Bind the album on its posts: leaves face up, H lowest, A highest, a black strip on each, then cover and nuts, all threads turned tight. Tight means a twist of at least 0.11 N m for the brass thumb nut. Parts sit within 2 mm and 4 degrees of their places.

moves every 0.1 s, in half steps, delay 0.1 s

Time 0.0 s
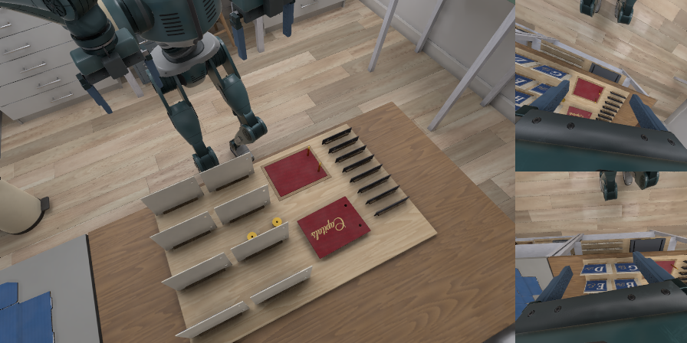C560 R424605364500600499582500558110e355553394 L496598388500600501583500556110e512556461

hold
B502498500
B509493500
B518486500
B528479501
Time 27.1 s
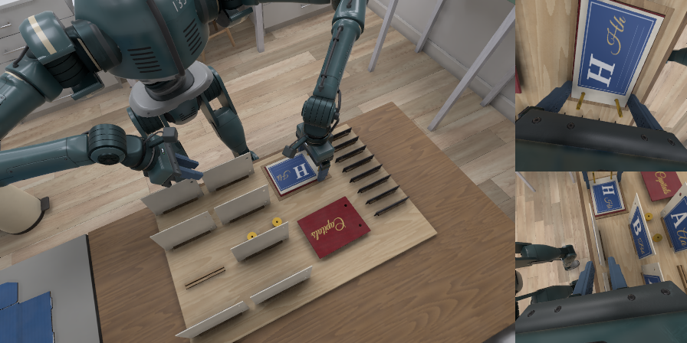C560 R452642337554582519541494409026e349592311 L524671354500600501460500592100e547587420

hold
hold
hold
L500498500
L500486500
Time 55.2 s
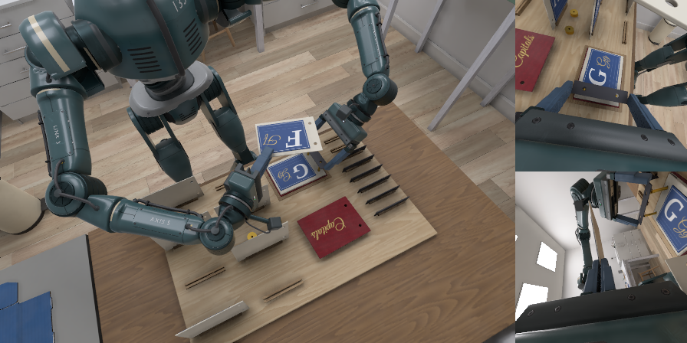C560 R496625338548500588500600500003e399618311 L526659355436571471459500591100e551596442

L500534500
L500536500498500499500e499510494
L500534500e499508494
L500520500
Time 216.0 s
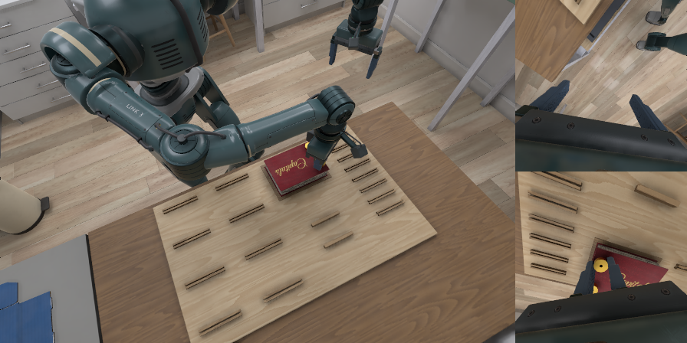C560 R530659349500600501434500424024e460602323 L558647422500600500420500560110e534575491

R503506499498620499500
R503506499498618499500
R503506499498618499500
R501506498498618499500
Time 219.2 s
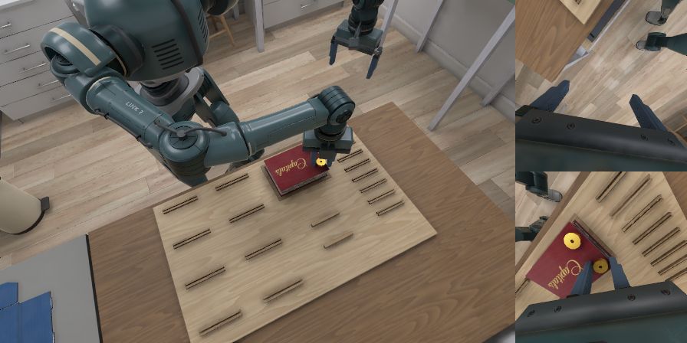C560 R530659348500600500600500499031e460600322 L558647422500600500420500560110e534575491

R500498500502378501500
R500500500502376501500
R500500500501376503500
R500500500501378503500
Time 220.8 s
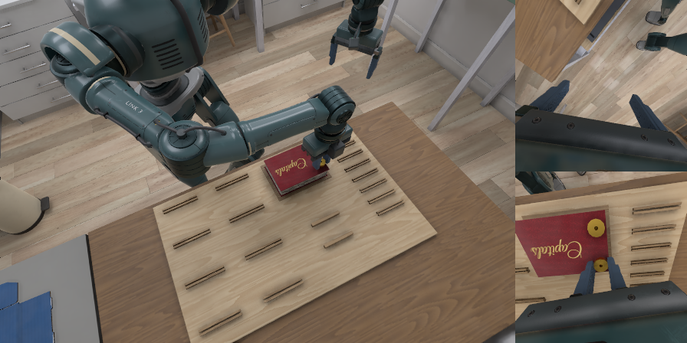C560 R530659348500600500591500541024e460599322 L558647422500600500420500560110e534575491

R502500501498622499500
R502500501499622497500
R502500501499622497500
R502500501498624499500
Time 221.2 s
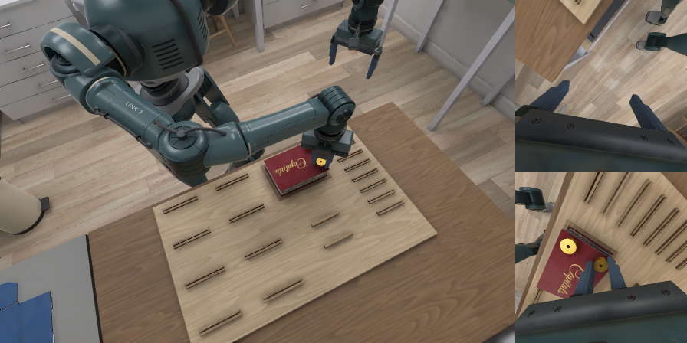C560 R530659348500600500590500456024e460600322 L558647422500600500420500560110e534575491

R503500502498624499500
R503500502497624498500
R504500501497622498500
R504502501498622496500
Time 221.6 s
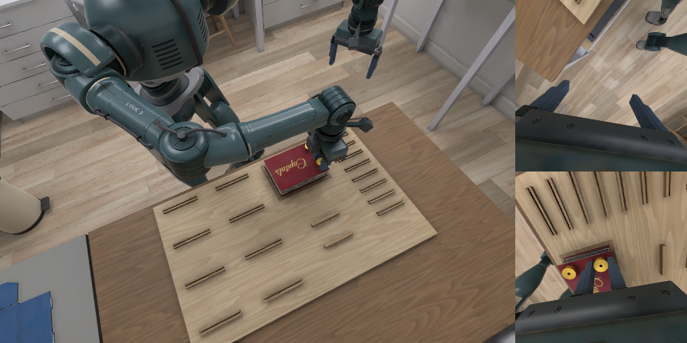C560 R529659348499600500523501403024e460600323 L558647422500600500420500560110e534575491

R503502499498624496500
R503502499497624498500
R503502499498622499500
R503500499498622499500
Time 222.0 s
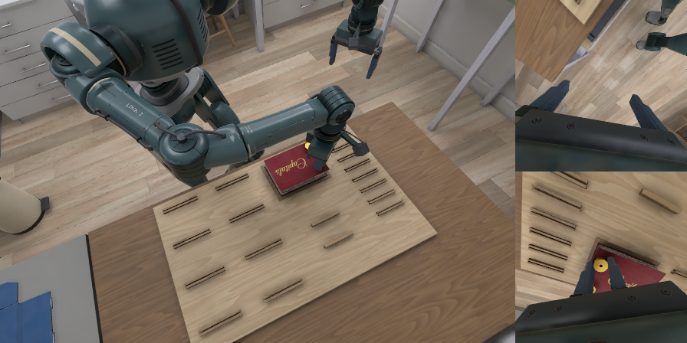C560 R530659349500600500440500420024e460601322 L558647422500600500420500560110e534575491

R503500499498624499500
R503500499498624499500
R503500499498624499500
R501500498497622501500
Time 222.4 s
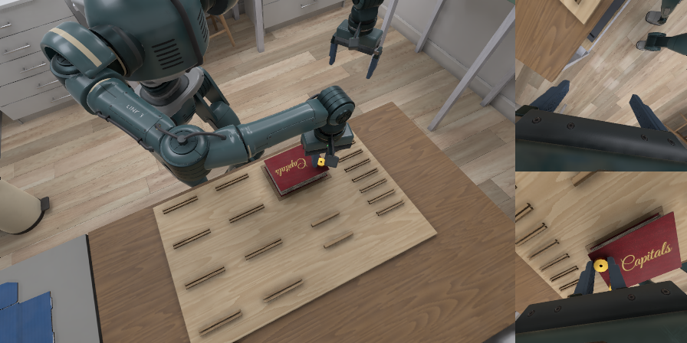C560 R530659349500600501400500495024e460602322 L558647422500600500420500560110e534575491

R501500498497620501500
R501500498498602499500
R501502498498576499500
R501500498498542499500
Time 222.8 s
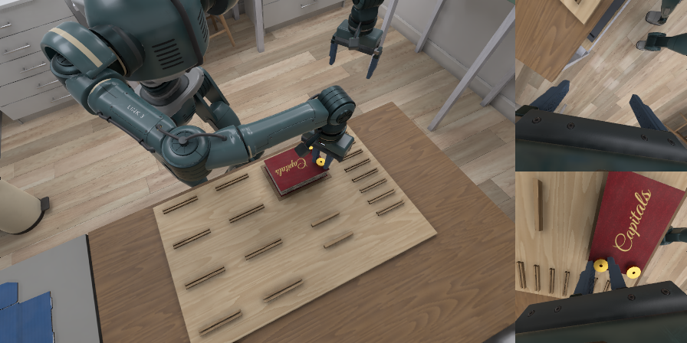C560 R530659349500600501425500567024e460603323 L558647422500600500420500560110e534575491

R500500500498516499500
hold
hold
R500500500500474500510
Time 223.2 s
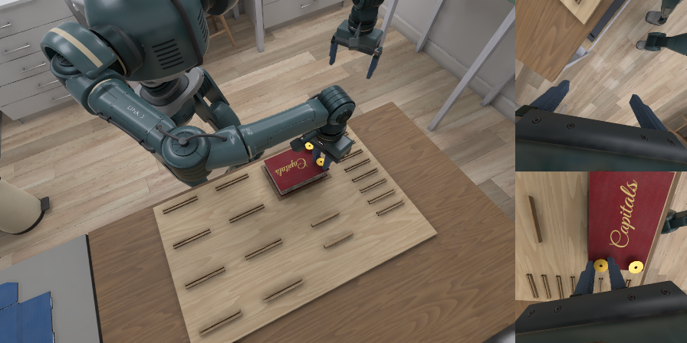C560 R530659348500600500434500575024e460603323 L558647422500600500420500560110e534575491

R500500500500442500507
R500500500500410500500
R500500500500390500500
R501500498502380501500
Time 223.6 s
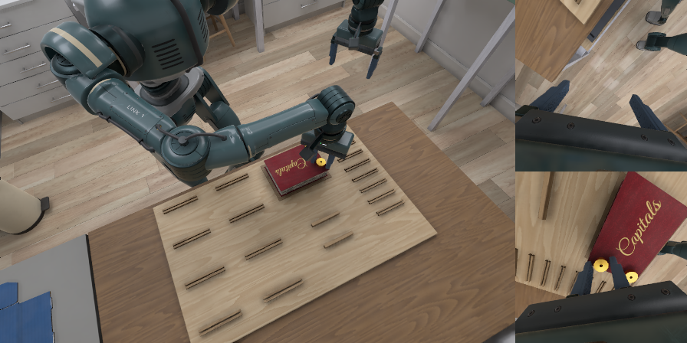C560 R530659349500600500407500538031e460603323 L558647422500600500420500560110e534575491

R501500498502378501500
R500500500502378501500
R499500502500378500500
R500500500500378500500
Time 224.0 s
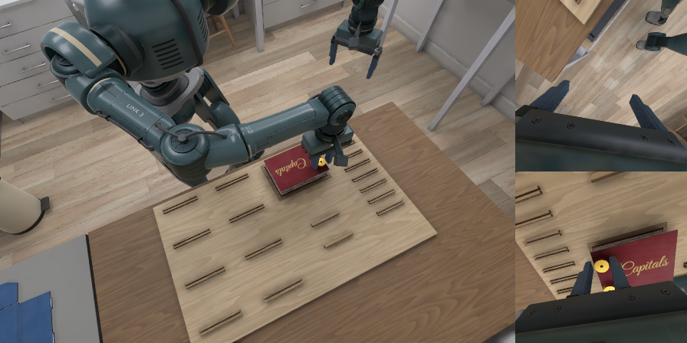C560 R530659348500600500412500453031e460602323 L558647422500600500420500560110e534575491

R500500500502376501500
R500500500502376501500
R500500500502378501500
R500500500500378500500
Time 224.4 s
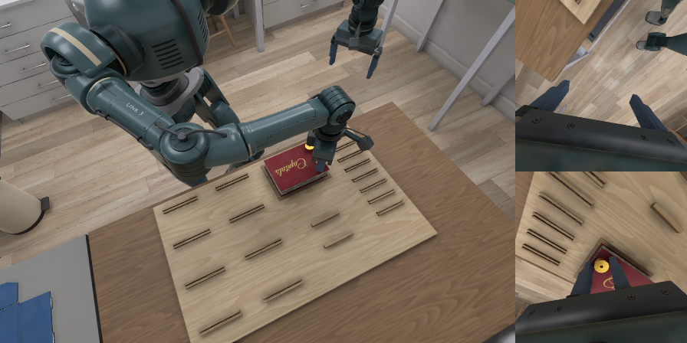C560 R530659349500600500480500402031e460601323 L558647422500600500420500560110e534575491

R500500500500378500500
R500500500502376501500
R500500500502376501500
R500500500502378501500
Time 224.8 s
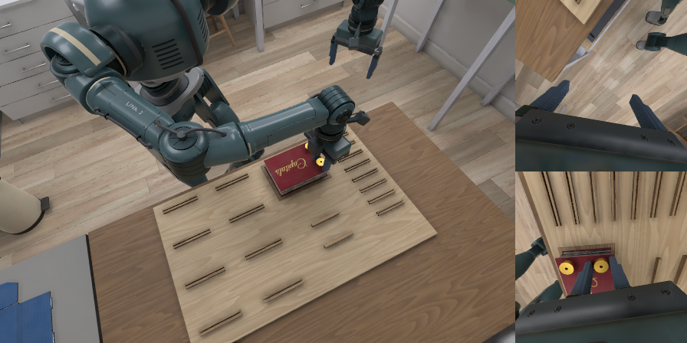C560 R530659349500600500571500429031e460600322 L558647422500600500420500560110e534575491

R500500500502378501500
R501500498502376501500
R500500500500376500500
R500500500500378500500
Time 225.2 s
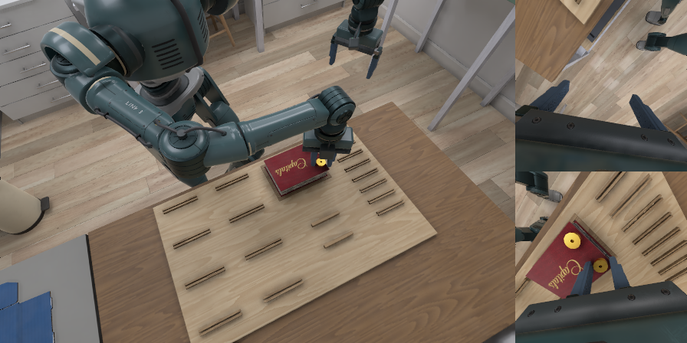C560 R530659348500600500600500499031e460599322 L558647422500600500420500560110e534575491

R500500500502378501500
R500500500501378503500
R500500500501376503500
R500500500500376500500
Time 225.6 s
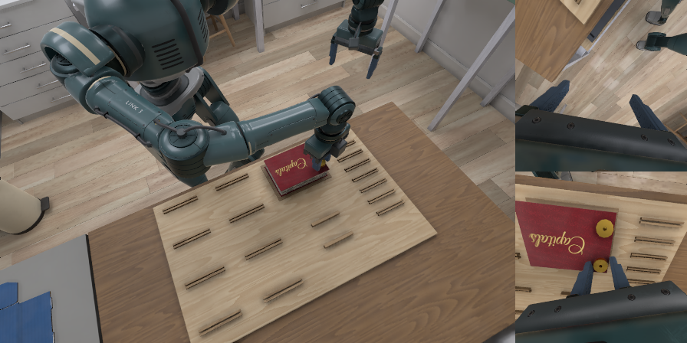C560 R530659349500600500565500576031e460599322 L558647422500600500420500560110e534575491

R500500500502382501500
R500500500502400501500
R500500500500428500485
R500500500500482500500
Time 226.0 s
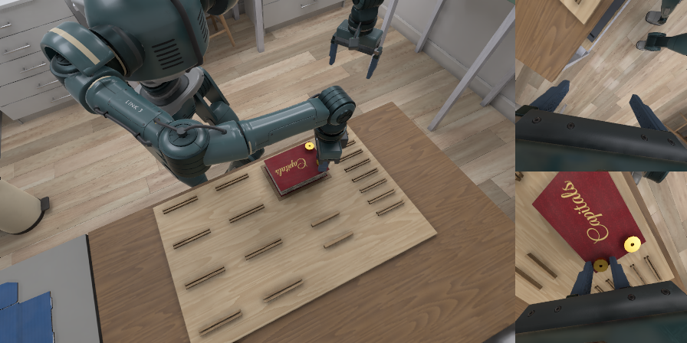C560 R530659349500600500494500600031e460598323 L558647422500600500420500560110e534575491

R500500500500538500500
R500500500500584500500
R500500500498610499500
R500500500498622499500
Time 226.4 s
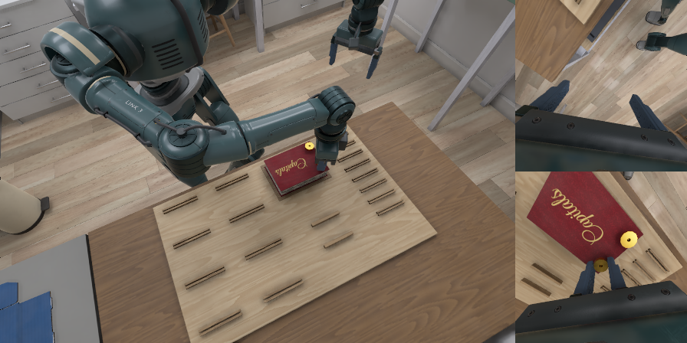C560 R530659348500600500536500593024e460599322 L558647422500600500420500560110e534575491

R500500500498624499500
R500500500498622499500
R500500500498622499490
R502500501498624499500
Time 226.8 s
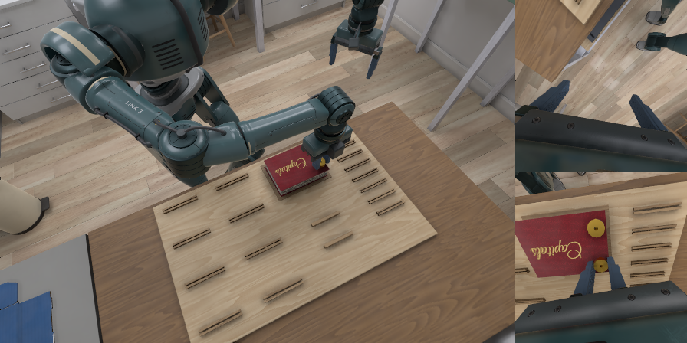C560 R530659348500600500591500542024e460599322 L558647422500600500420500560110e534575491

R502500501498624499500
R502500501498622499500
R502500501499622497500
R502500501499624497500
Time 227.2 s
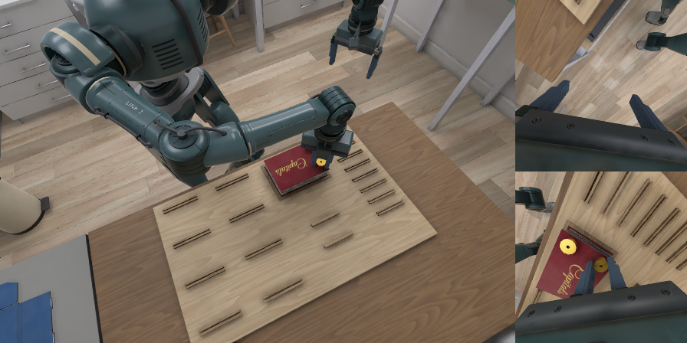C560 R530659348499600500590501456024e460599323 L558647422500600500420500560110e534575491

R502500501498624499500
R502500501497624498500
R504500501497622498500
R503500499497622498500
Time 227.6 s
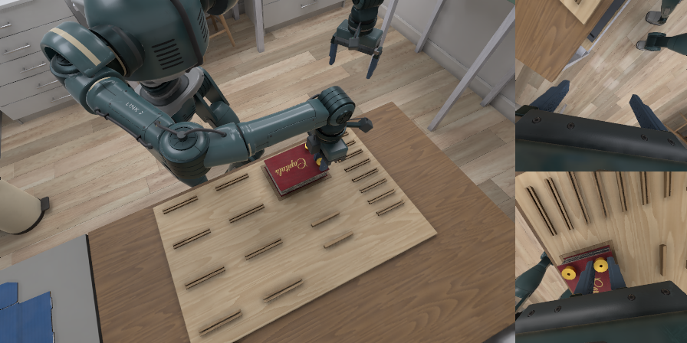C560 R529659348499600500523500403024e460600322 L558647422500600500420500560110e534575491

R503500499497624498500
R503500499497624498500
R503500499497622498500
R503500499498622499500
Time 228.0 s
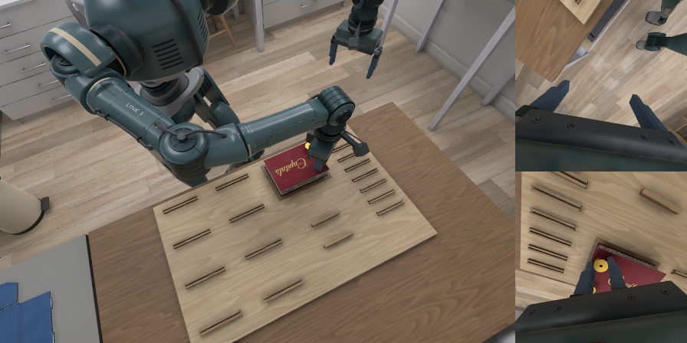C560 R530659349500600500432500427024e460601322 L558647422500600500420500560110e534575491

R503500499498624499500
R503500499498624499500
R503500499498624499500
R501500498498622499500
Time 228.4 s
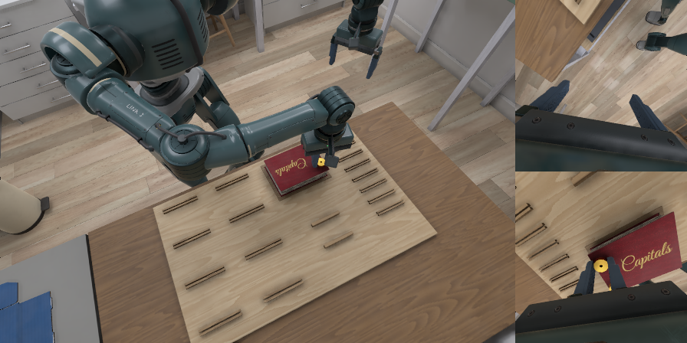C560 R530659349500600501400500506024e460602323 L558647422500600500420500560110e534575491

R501500498498620499500
R501500498498602499500
R501500498498576499500
R500500500498542499500
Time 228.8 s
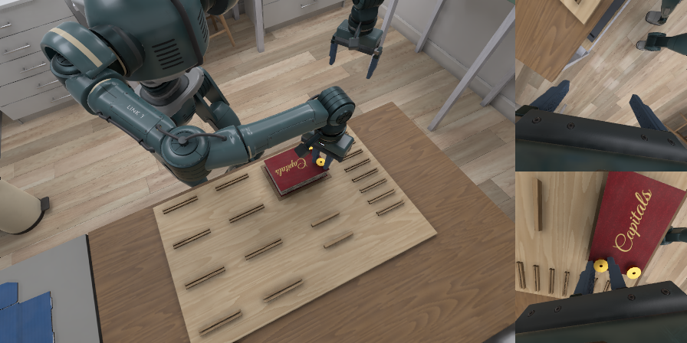C560 R530659348500600501429499570024e460603323 L558647422500600500420500560110e534575491

R500500500498516499500
hold
hold
R500500500500474500510
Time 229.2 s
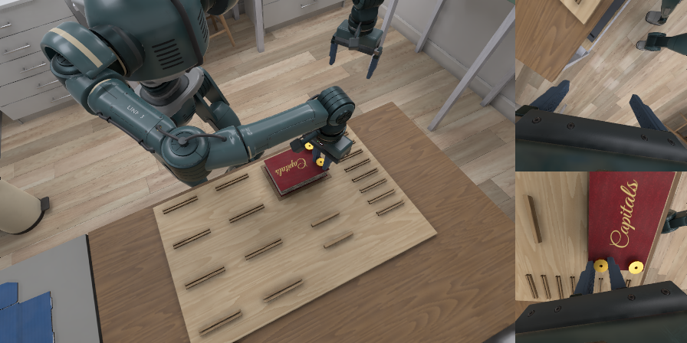C560 R530659348500600501434500575024e460603323 L558647422500600500420500560110e534575491

R500500500500442500507
R500500500500412500500
R500500500500390500500
R501500498500380500500
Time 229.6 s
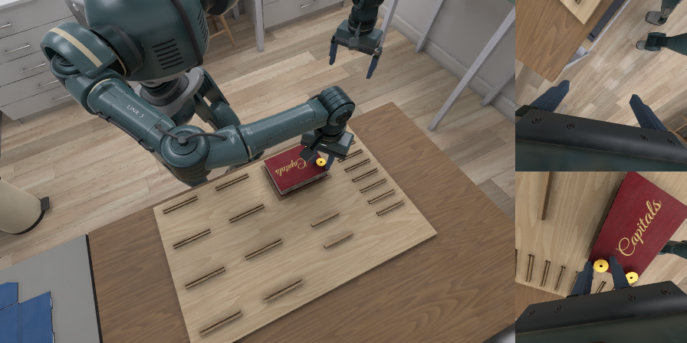C560 R530659348500600500407500538031e460603323 L558647422500600500420500560110e534575491

R500500500500378500500
R500500500502378501500
R500500500502376501500
R500500500500376500500
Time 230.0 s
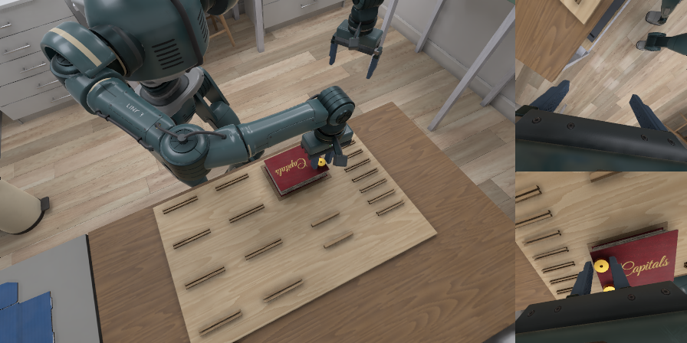C560 R530659348500600500417500444031e460601322 L558647422500600500420500560110e534575491

R500500500500378500500
R500500500501378503500
R500500500501378503500
R500500500502376501500
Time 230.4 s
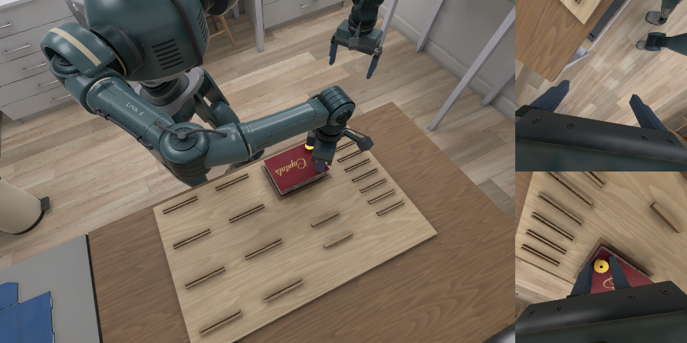C560 R530659348500600500490500400031e460600323 L558647422500600500420500560110e534575491

R500500500502376501500
R500500500502378501500
R500500500502378501500
R500500500502376501500
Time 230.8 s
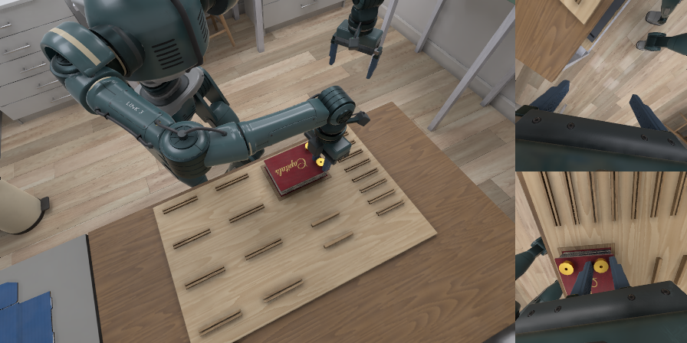C560 R530659348500600500570500429031e460600323 L558647422500600500420500560110e534575491

R500500500502376501500
R500500500502378501500
R500500500502378501500
R500500500502376501500
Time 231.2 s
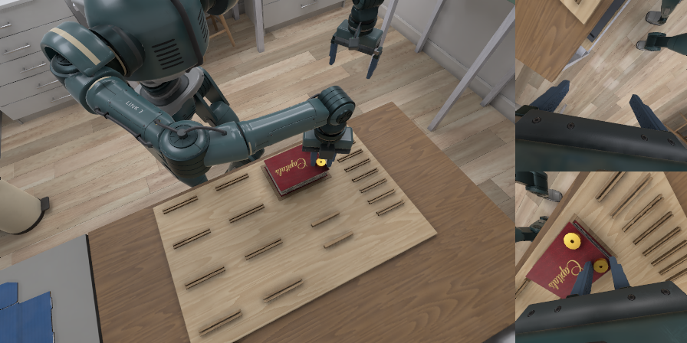C560 R530659348500600500600500498031e460599323 L558647422500600500420500560110e534575491

R500500500502376501500
R500500500502378501500
R501500498502378501500
R501500498502378501500
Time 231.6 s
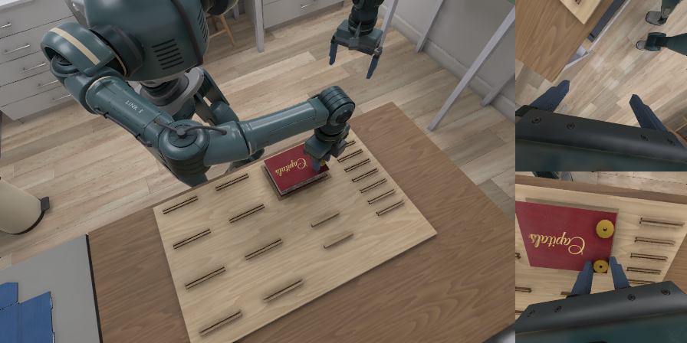C560 R530659349500600500565500576031e460599322 L558647422500600500420500560110e534575491

R500500500500380500500
R500500500500398500500
R500500500500428500485
R500500500500484500500
